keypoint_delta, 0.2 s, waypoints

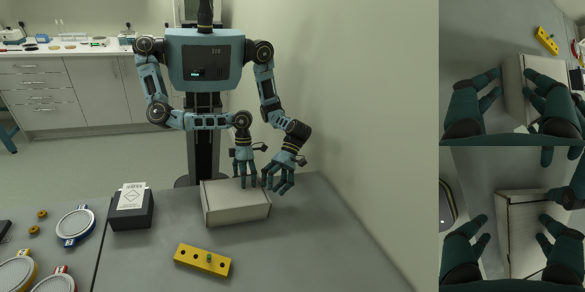R 114 595 585, 8 92 -39, 18 -40 -90, 81, tips 18 -47 131, 19 51 131, -19 51 131, -19 -47 132. L 210 580 533, -40 69 -60, -84 -54 -6, 36, tips 18 26 131, 19 -26 131, -19 -26 131, -19 26 131. Base. Camera 1469, 2 60 80, 100 -4 0

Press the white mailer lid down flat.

R498476503500497498497508513t500500500i500491501m500490501r500500500 L498474499498501500507504501t500500500i500500501m500500500r500484497 B500500500
